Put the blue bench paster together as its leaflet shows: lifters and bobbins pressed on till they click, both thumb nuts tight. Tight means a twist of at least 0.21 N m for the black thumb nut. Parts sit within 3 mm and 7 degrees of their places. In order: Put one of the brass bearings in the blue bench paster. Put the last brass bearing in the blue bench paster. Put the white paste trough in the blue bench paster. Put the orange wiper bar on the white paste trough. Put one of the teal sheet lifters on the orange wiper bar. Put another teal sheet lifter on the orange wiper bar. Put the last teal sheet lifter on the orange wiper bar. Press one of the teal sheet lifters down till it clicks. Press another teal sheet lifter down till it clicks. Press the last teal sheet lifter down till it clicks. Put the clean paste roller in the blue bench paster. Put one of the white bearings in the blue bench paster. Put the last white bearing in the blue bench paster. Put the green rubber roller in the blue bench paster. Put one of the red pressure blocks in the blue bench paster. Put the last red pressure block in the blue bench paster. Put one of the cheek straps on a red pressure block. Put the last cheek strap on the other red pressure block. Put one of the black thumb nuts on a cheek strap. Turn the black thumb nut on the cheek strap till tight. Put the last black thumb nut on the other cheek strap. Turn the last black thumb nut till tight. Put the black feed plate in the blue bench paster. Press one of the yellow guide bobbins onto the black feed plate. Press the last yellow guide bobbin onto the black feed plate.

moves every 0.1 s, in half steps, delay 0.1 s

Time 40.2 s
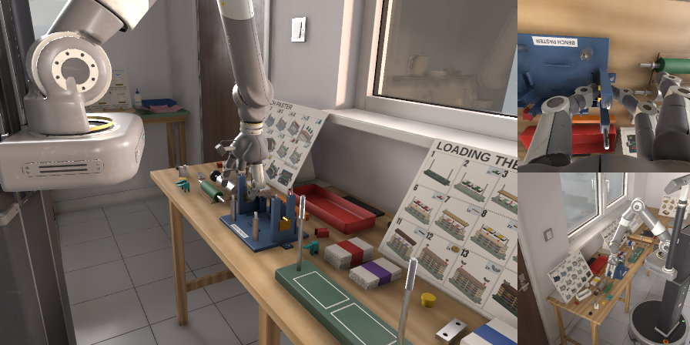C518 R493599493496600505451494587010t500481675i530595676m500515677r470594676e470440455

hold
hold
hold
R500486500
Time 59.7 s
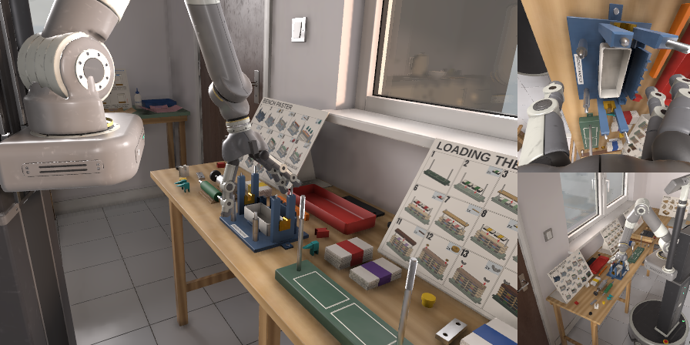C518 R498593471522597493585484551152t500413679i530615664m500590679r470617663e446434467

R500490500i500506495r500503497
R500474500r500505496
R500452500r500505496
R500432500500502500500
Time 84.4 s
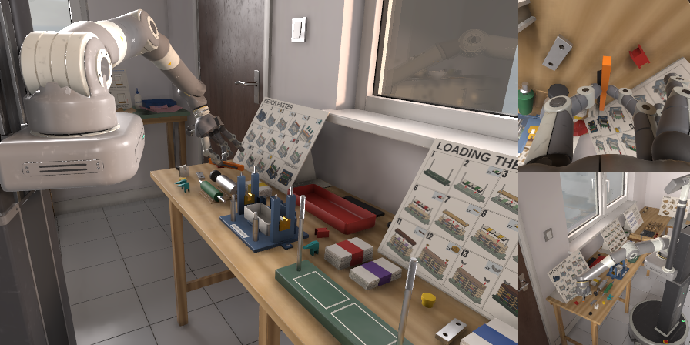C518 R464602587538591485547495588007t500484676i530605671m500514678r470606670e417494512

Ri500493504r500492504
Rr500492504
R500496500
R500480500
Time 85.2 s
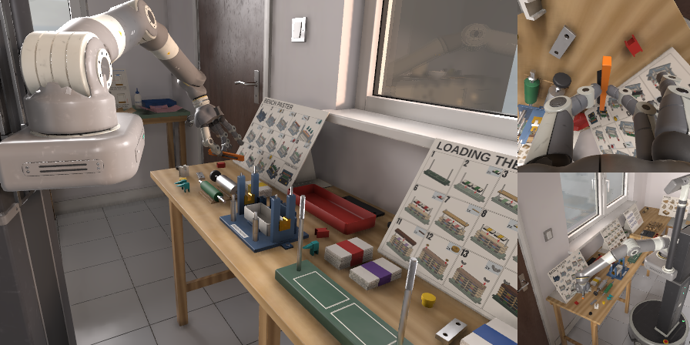C518 R464590587538591485547494588007t500484676i530597676m500514678r470595676e417488510

R513402470498504502500t500514494i500499500m500479490
R524420446498510502500t500511495m500482492r500498501
R536444422498514500500t500514494i500499500m500479490r500499500e496424464
R541468407496514499500t500516493i500498500m500476489e498432465
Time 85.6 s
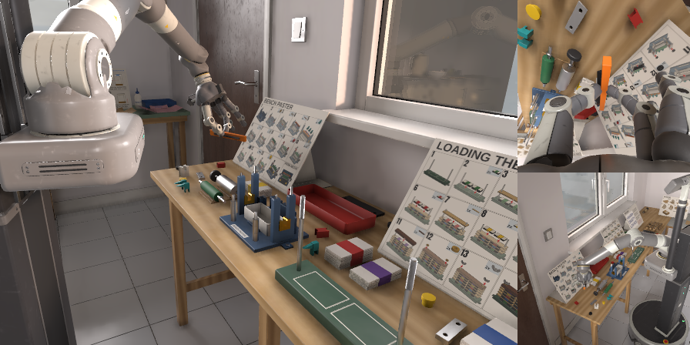C518 R468571578537591483551495586006t500484676i530596676m500514678r470595676e416470504

R542486403496514501500t500518491m500472486e505442466
R545496401496516501500t500520490m500469484
R545500399496516501500t500522489m500466481
R543500399498516502500
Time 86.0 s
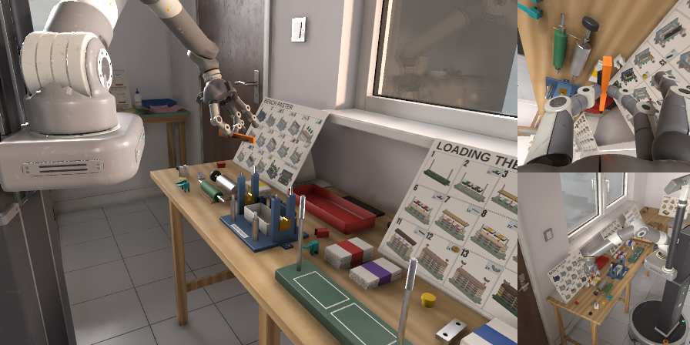C518 R479569553534591477562497579005t500485675i530594676m500514677r470594676e418453494

R543498399498516500500
R543498401496516499500
R542498403496516501500
R545500401498516502500
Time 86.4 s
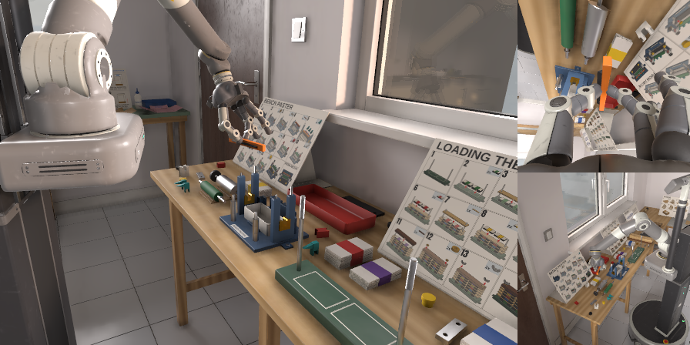C518 R489568531530591472571498571005t500485675i530594676m500514677r470594676e422445487

R545500401498516502500t500519491m500469484
R543498401496514501500t500517492i500500501m500472486r500499501
R542498403496514499500t500516493m500474488e517482477
R545502401498516500500t500514494i500499501m500477489e519486480
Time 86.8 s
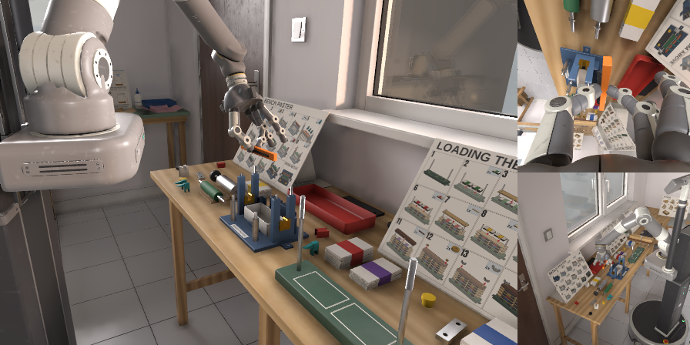C518 R497568511527591468577500563006t500485675i530594676m500514678r470594676e426441482

R545506401498516502500t500511496i500498501m500482493r500498501e526488483
R542520405498514502500t500509496i500499500m500484493r500499500
R538538414498512500500t500510496r500501500
R526564440498510500500t500511495i500501499m500482492
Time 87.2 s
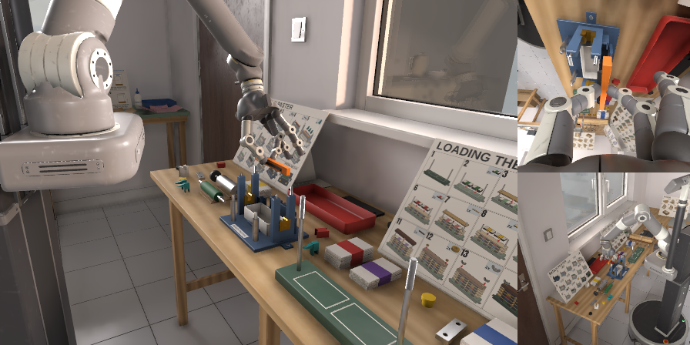C518 R507572490522591464584501554007t500484675i530593677m500514678r470592677e432438478

R513580468t500514494m500479490r500502499
R507578489t500516493m500475488
R501564496t500518492i500501500m500472486
R498544498t500520491m500469484
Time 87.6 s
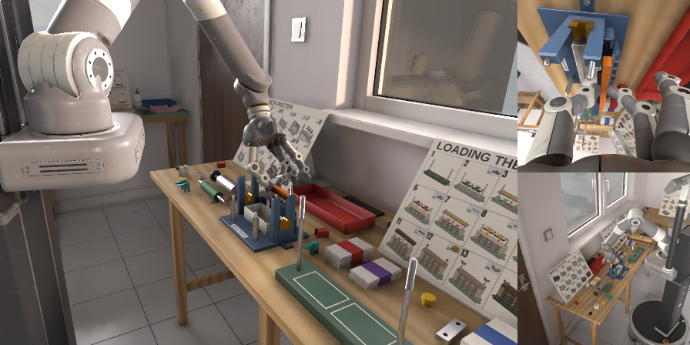C518 R510590483521590462586502551006t500485675i530594676m500514678r470594676e440449487

R500526500t500522489m500466481
R500512502
Rt500517492i500498501m500473486r500499501
R500500500t500511495i500496501m500481491r500496502
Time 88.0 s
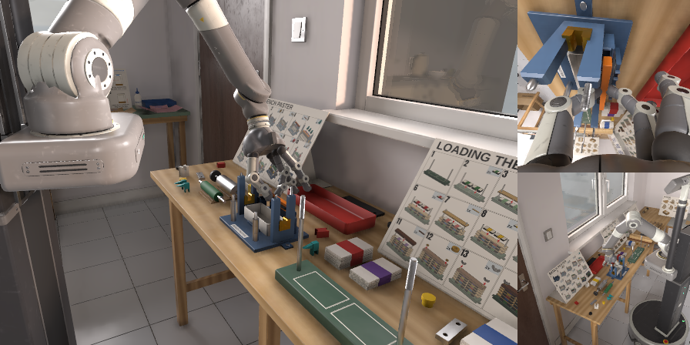C518 R510594483521590462586501551006t500485675i530594677m500514678r470595676e441451489

Rt500509496i500498501m500484493r500497501
Rr500499500
Rt500510496i500502499r500502499
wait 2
R496506499500500498500
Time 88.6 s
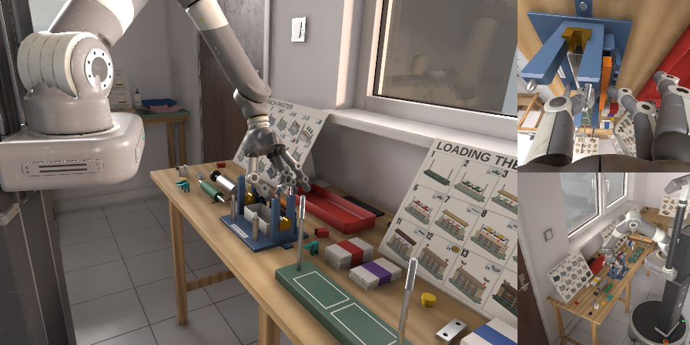C518 R510594483521590463586501551006t500484675i530593677m500514678r470593677e441451489

R494512499501500494500
R496516499
R500514502
R502508500
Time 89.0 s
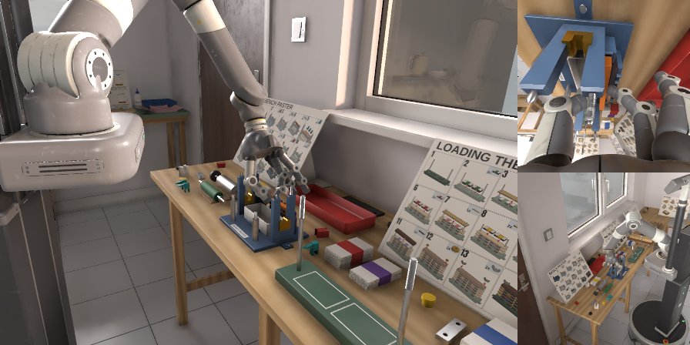C518 R509596483524590463586499551007t500484675i530594676m500514678r470594677e440453490

hold
Rt500513495i500501500m500481492
Rt500515493m500478490
Rt500519492m500473487r500501500
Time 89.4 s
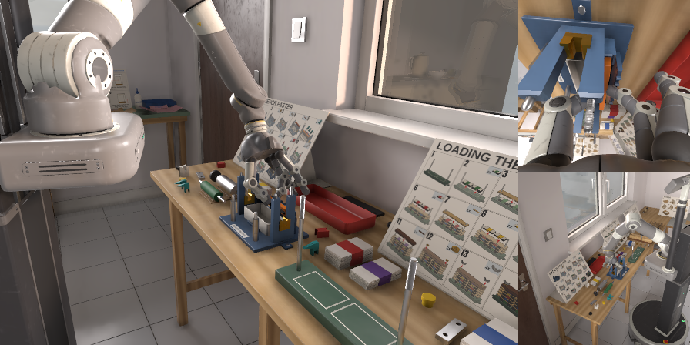C518 R509597483524590463586498551006t500484675i530595676m500513677r470594677e440453491

R500494500t500521490m500470484
R500488500t500523489m500467482
R500486498t500520490m500469484r500499500
R500488498t500515494i500497501m500477490r500497501
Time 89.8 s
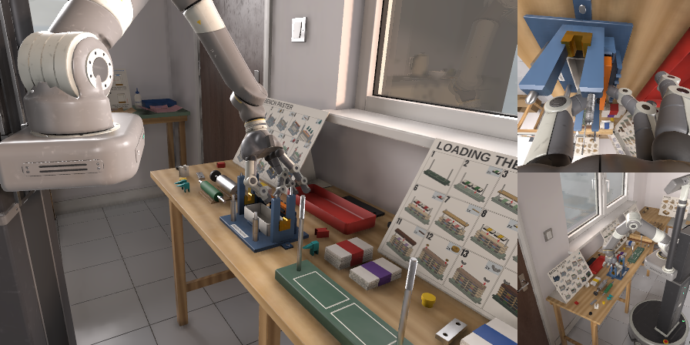C518 R509595483524590463586498551005t500485675i530595676m500514677r470595677e439452490

Rt500510496m500485494
R500496500498500500500i500498501r500499500
Rt500510496i500501500m500484493r500501500
Rr500502499
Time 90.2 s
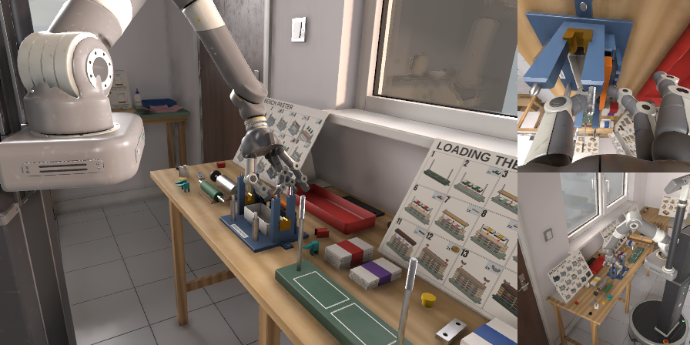C518 R509594483524590462586499551006t500484675i530592677m500514678r470592677e439451489

hold
hold
R496500501509498498500
R493500503515496497500
R496504501t500511495i500501499m500482492
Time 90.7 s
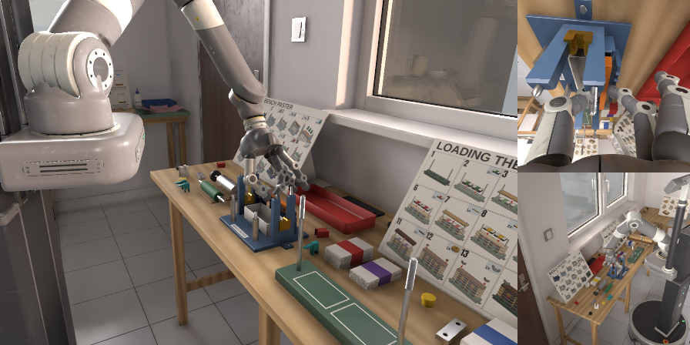C518 R508594484525591466585496552006t500484675i530594677m500514678r470594676e439450489

R498510500502498498500t500510496m500484493
R500508502
R500502500
hold
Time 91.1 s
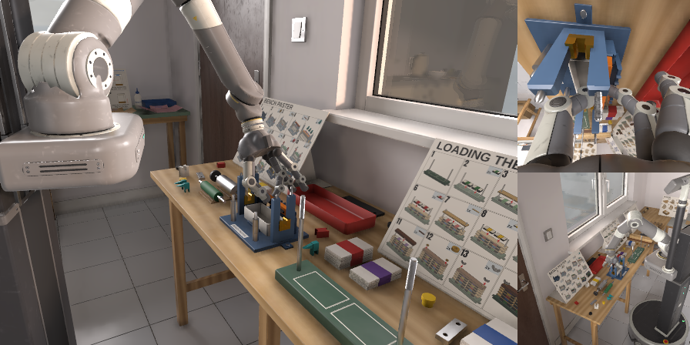C518 R508595484526591469584494553006t500484675i530595676m500514678r470594676e439450488

hold
R502502498495502503500
R505502497491502504500
R505506497
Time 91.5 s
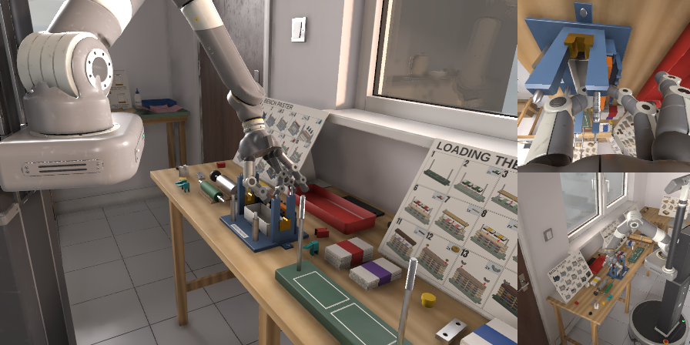C518 R509596484525591467585496553006t500484675i530595676m500514678r470594676e439450488

R502508498498500502500
R500506498
hold
Rt500513495m500481492
Rt500515494m500477490
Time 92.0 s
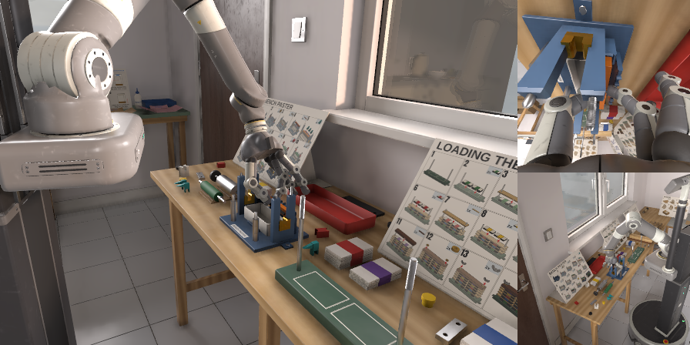C518 R509597483524591465585498553006t500484676i530595676m500514677r470594676e440452490

Rt500517492m500474487
Rt500519491m500471485
Rt500522490m500468483
Rt500522489m500467482
Rt500517492m500474487
Rt500506498m500491497
Rt500499500m500501500
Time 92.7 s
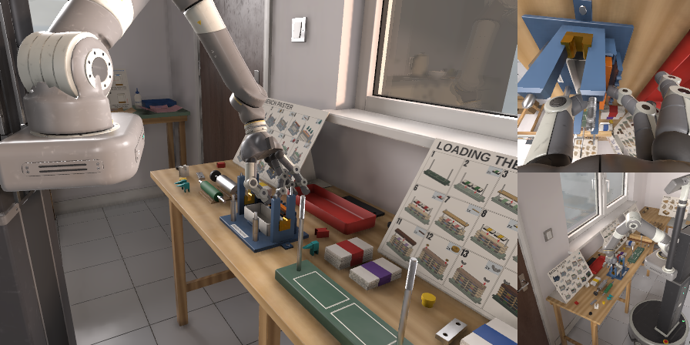C518 R509597483524591465585498553006t500485675i530595676m500514677r470594676e440452490

Rt500498500m500502500
Rt500497500m500504500
Rt500497499m500505500
R502500500
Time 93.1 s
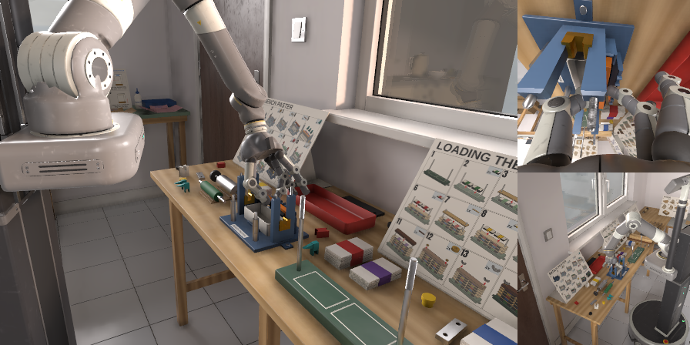C518 R509597483524591465585498552011t500481676i530595676m500515677r470594676e440452490

R502484500t500498499m500505501
R500464500t500499500m500505502
R498438500i500507497r500507497
R500420498t500495501i500516491m500506501r500519490
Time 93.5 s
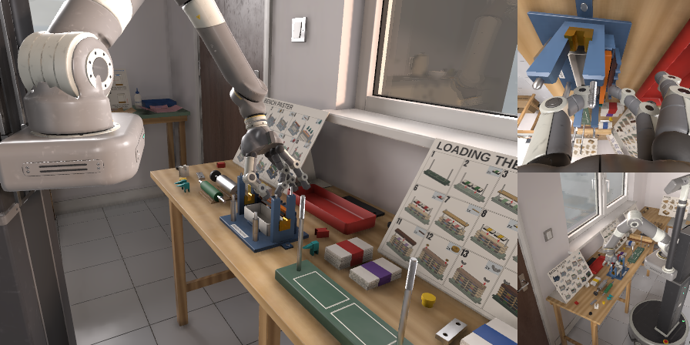C518 R509591483524591465585498553017t500479675i530595676m500519678r470594676e439449488

R503418497500496500500t500486501i500517491m500513500r500520489
R501430494500488502500t500482501i500516490m500517500r500518489
R505446487499478504500t500485500i500514490r500513490
R508462483499468504500i500511491r500509493
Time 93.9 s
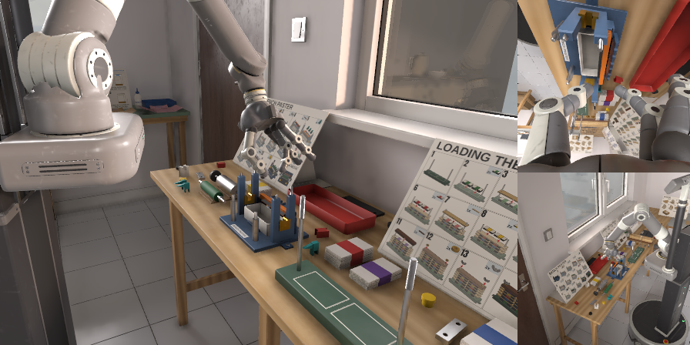C518 R509575482526591467581498559043t500466676i530614666m500533678r470617664e435438477

R509474477501460506500i500508493
R510480474500454508500i500505496r500505496
R512486472502448509500r500503497
R515490471502446509500
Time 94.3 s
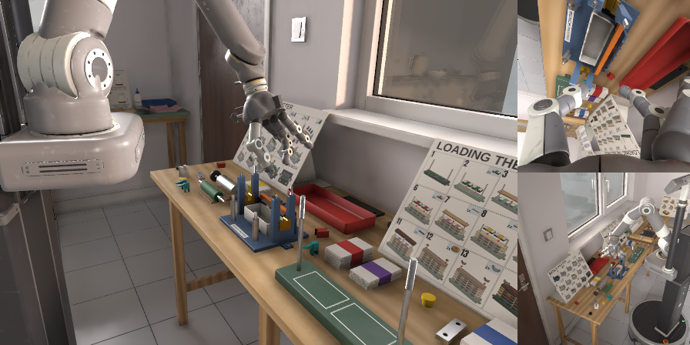C518 R512569477530593477557502582054t500460676i530625657m500537678r470624658e435429465

R515494471503446507500r500502498
R512498472503446507500
R512498474502452509500r500504496
R512498476502458509500e523490452
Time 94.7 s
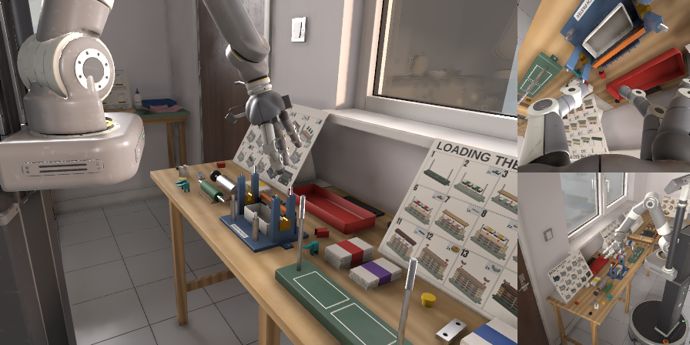C518 R515568471531595492518503598054t500460676i530625657m500538678r470622659e440424452

R511498478503460507500
R511500480501460506500
R513500478501460506500r500504496
R511500478501462506500
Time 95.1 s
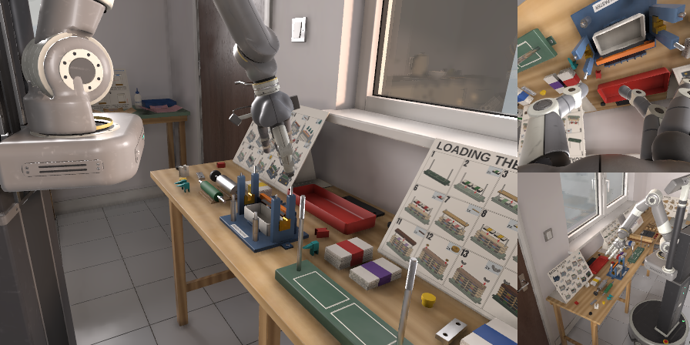C518 R517568467527596502486502599054t500460676i530625657m500538678r470622660e445422441

R511498480499460506500
R511498480499458506500
R514500476499456506500
R514502474499452506500
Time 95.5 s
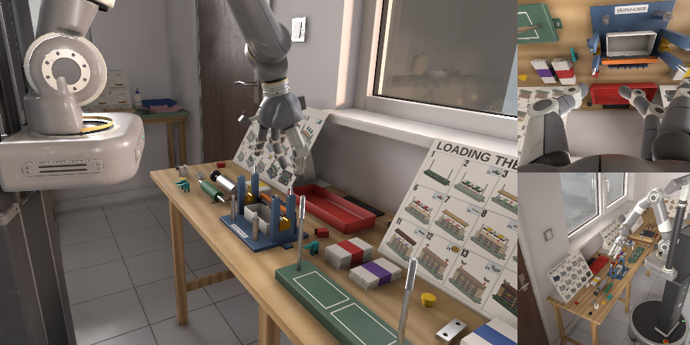C518 R520568462521597508456502590054t500460676i530625657m500538678r470622660e451422431

R512502474496448507500
R514500472494446507500
R516498473495446505500
R516500473495444505500
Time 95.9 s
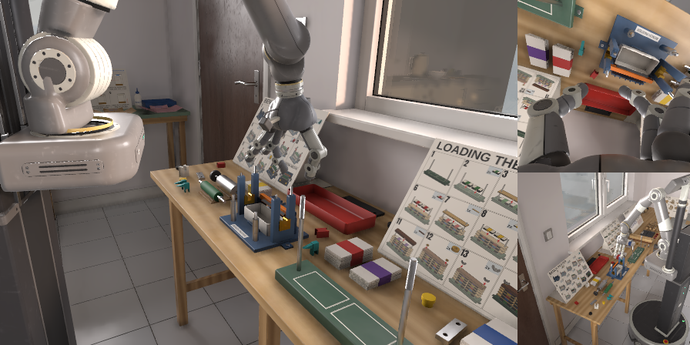C518 R522568456512599512424502565054t500460676i530625657m500538678r470622660e457423422

R514500472493444505500
R516500473493444503500
R516502475493444503500
R514504474491446504500
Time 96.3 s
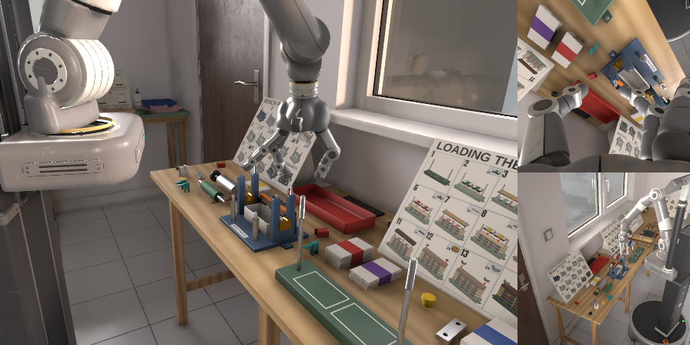C518 R526568450505599510403502526054t500460676i530625657m500538678r470622660e462425415

R514506474491446502500
R514510474491446502500e531520462
R512516474491448502500e540530439
R514522476493454503500e544542424
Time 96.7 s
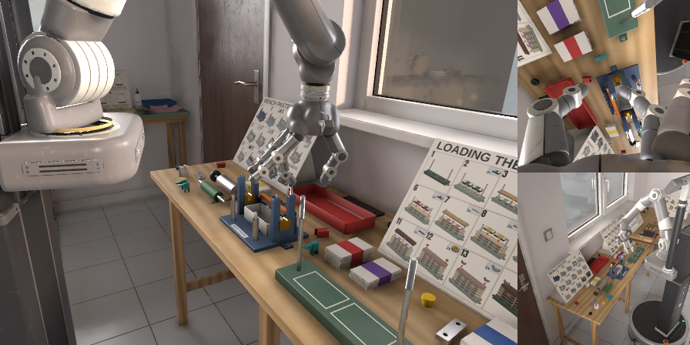C518 R529570444499600503402499478054t500460676i530625657m500538678r470622660e471431405

R510530482493462503500e547552420
R510542484494466501500e549560427
R507558487496474499500e551566438
R505576495498488500500e552562469
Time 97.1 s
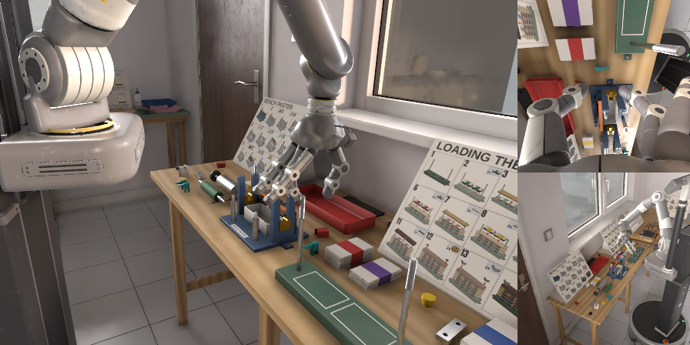C518 R531580440497600499412497453054t500460676i530625657m500538678r470622660e482444389

R502578500498496500500e546550498
R500570502
R498552500
R498532498
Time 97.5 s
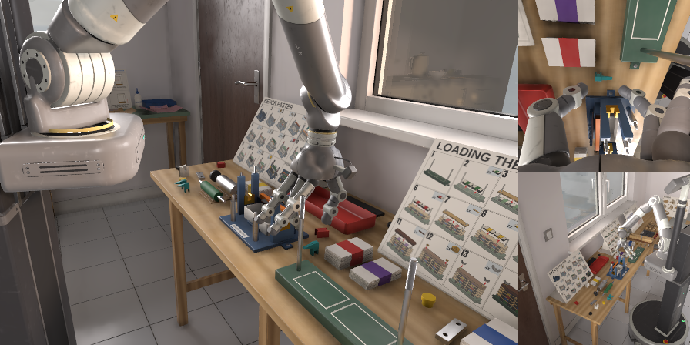C518 R531594440496600498413496451054t500460676i530625657m500538678r470622660e489453389

R500518500
R500508500
hold
hold
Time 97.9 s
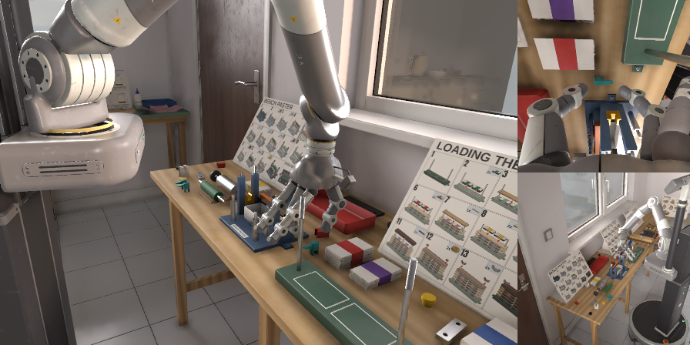C518 R531598440497600498413496451054t500460676i530625657m500538678r470622660e492455390

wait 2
R498514500502498500500
R496530501
R498538502
R498536502
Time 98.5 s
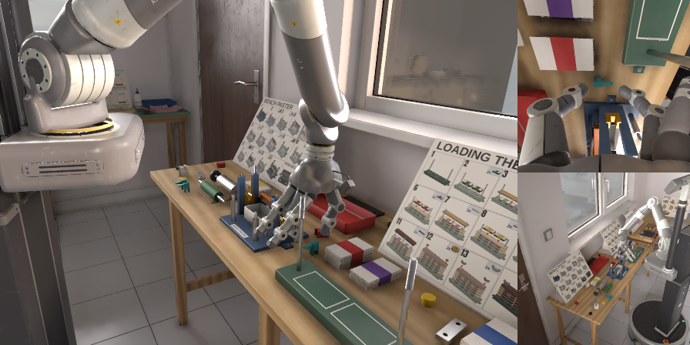C518 R531601440497600499413497451054t500460676i530625657m500538678r470622660e493457390

R498528502
R500520500t500504500m500496500r500503497
R502510500t500512500m500488500
Rm500488500
